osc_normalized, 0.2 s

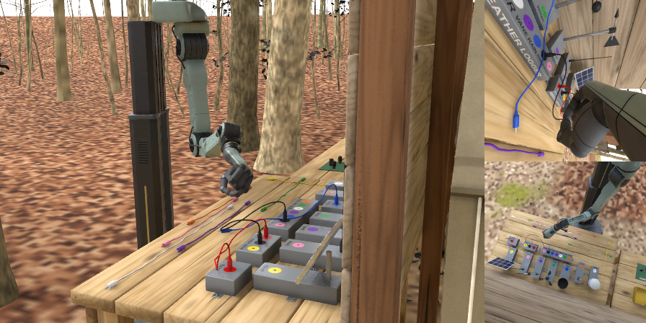R 288 -576 133, -41 -57 -71, 80 -60 2, 0, tips 23 46 127, 26 64 128, 8 54 76, -13 52 68. Base. Camera 498 -2195 625, -10 97 -23, 100 9 -2

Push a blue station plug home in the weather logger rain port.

[0.027, 0.002, -0.112, -0.002, -0.001, 0.269, 1.00, -0.001, 0.027, -0.005, -0.001, -0.022, -0.007, 0.000, 0.000, 0.000, 0.000, -0.002, -0.006, 0.000, 0.000, 0.000]
